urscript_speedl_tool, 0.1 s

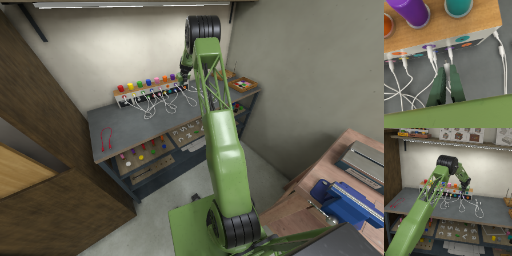R -98 548 1097, -23 90 38, 85 0 52, 11. Base. Camera 648, 0 71 71, 100 0 0

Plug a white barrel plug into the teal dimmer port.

speedl(in_tool([-0.040, -0.255, 0.059, -0.08, 0.11, 0.15]), a=5)
rq_move(255)
set_base([0.000, 0.000, 0.00])
